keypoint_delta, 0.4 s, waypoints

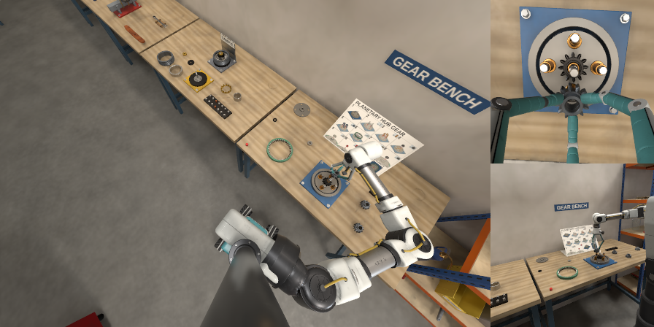R 529 1008 332, -1 100 -1, -29 0 96, 26, tips 0 -20 198, 17 10 199, -16 10 199. Base. Camera 1123, -1 93 36, 100 1 0

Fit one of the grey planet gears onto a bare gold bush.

R499506499497499516505499488t500517495i476486490m524487490 B500500500
